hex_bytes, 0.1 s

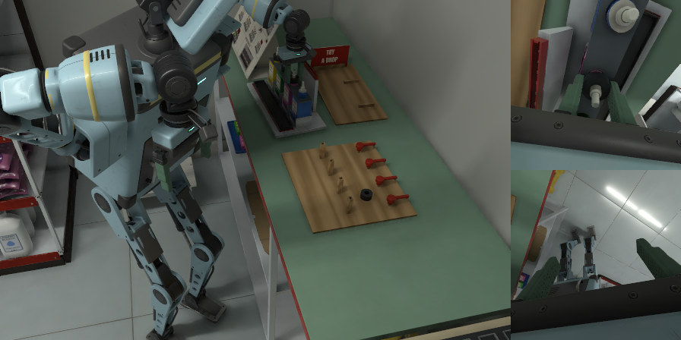R -140 662 747, 0 100 0, -56 0 -83, 110. L 131 943 1542, 0 100 0, -92 0 -39, 35. Base. Camera 1091, 0 67 75, 100 0 0

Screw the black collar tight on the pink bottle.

8008008008008008000007FB8008017FE7FBAB0C52800800800
